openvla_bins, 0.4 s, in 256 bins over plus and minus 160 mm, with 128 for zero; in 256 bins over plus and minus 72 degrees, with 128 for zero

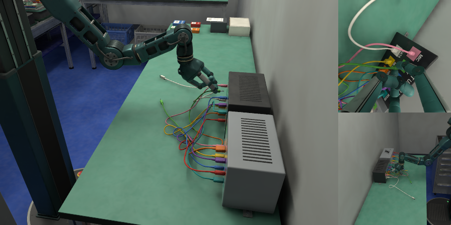R 169 -89 1092, 73 63 27, 67 -55 -51, 20, tips 0 29 106, 11 6 154, -11 6 154. Base. Camera 1488, -1 -83 -56

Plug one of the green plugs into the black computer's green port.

135 128 126 128 123 131 9 128 128 128 128 128 128 128 128 128 128 128 128
